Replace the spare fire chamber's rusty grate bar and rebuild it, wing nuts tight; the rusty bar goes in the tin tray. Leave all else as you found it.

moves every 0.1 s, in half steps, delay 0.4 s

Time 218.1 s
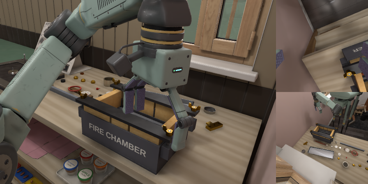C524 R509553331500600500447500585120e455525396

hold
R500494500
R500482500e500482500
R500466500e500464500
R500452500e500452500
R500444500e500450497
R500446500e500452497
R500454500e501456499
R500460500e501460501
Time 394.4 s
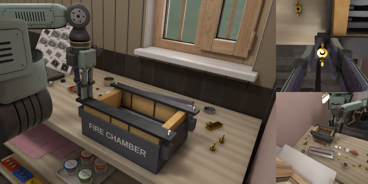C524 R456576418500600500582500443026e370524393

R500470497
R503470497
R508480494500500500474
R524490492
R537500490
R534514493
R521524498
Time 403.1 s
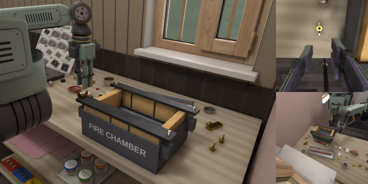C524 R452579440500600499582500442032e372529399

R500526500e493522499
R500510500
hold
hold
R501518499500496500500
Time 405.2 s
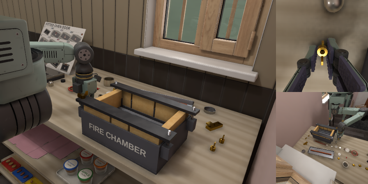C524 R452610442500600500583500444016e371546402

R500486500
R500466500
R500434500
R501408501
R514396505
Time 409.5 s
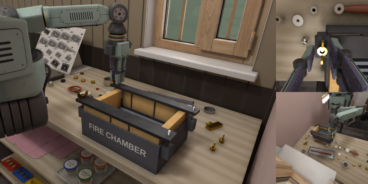C524 R482575453500600500582500443026e399526420

R534514493
R521524498
R507526501e503520508
R499522499
R484514485
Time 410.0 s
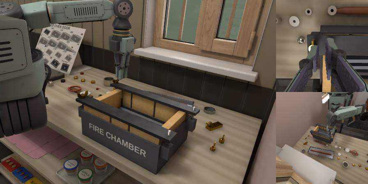C524 R487571452500600500582500443007e402523421

R471506470
R454502467
R447500475
R463500487
R486500495
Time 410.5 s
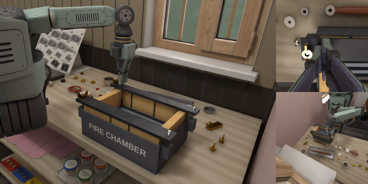C524 R487576450500600500582500443000e403526422

hold
hold
R478500515
R460500531
R472500545
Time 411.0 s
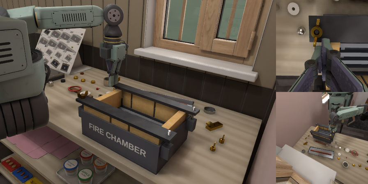C524 R479576445500600500582500443000e393526417

R500500552
R524502550
R531502549
R538500541
R542500534
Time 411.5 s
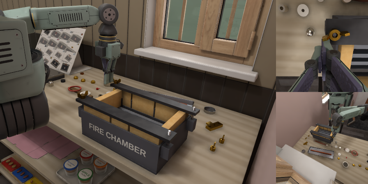C524 R474576451500600500582500443000e391527416

R548500507
R547500476
R534500449
R514500439
R490500441
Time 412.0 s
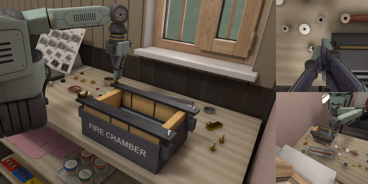C524 R483577462500600500582500443000e401528422

R472500451
R455500463
R443500476
R441500502
R447502524
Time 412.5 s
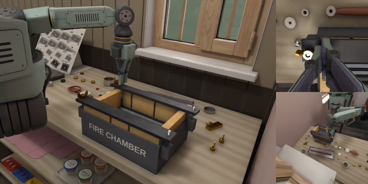C524 R487577450500600501582500443000e403526422

R474502542
R500502552
R524500553
R531500549
R539500543
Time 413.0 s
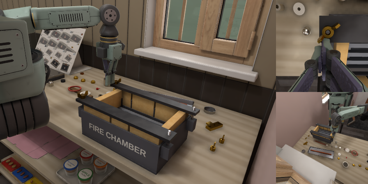C524 R474577449500600500582500443000e391527415

R542502534
R548500507
R547500476
R535500451
R515500437e490500496
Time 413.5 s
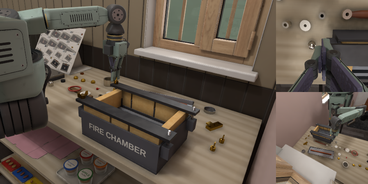C524 R480577461500600499582500443000e399528420

R490500441
R472500451
R455500466
R443500476
R438500499
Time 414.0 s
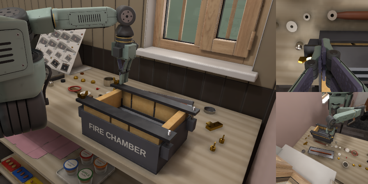C524 R488577452500600500582500442000e404527423

R447502524
R476502543
R500502552
R523500552
R533500550
